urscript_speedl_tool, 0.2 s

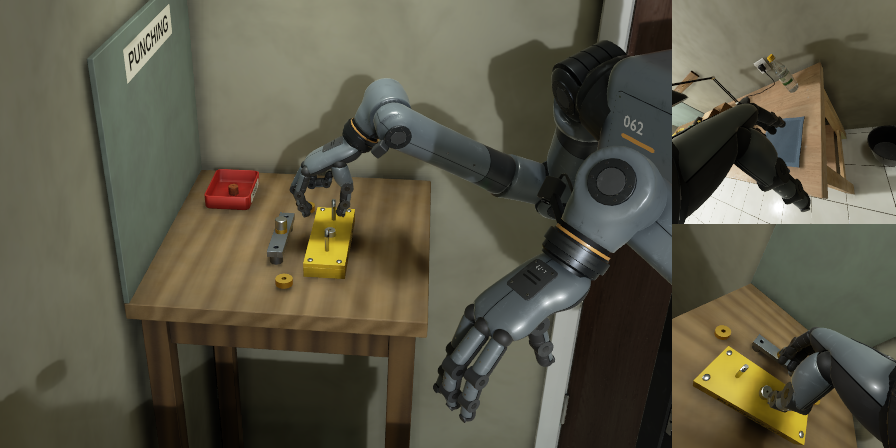R -22 739 1334, -1 100 -1, -99 -1 11, 44, tips 17 17 124, 26 77 125, 6 77 125, -13 40 66. L 165 568 680, 0 100 0, 90 0 44, 96, tips 17 13 122, 29 -106 123, 6 -107 125, -18 -107 121. Base. Camera 822, 0 50 87, 100 0 0

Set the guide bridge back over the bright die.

speedl(in_tool([0.001, 0.138, -0.005, 0.00, 0.00, 0.00]), a=5) # right
rq_move(139) # right
set_thumb([0.000, 0.000, 0.000]) # right
set_index([0.000, 0.000, 0.000]) # right
set_middle([0.000, 0.000, 0.000]) # right
set_ring([0.000, 0.000, 0.000]) # right
speedl(in_tool([0.000, 0.000, 0.000, 0.00, 0.00, 0.00]), a=5) # left
rq_move(0) # left
set_thumb([0.000, 0.000, 0.000]) # left
set_index([0.000, 0.000, 0.000]) # left
set_middle([0.000, 0.000, 0.000]) # left
set_ring([0.000, 0.000, 0.000]) # left
set_base([0.000, 0.000, 0.00])
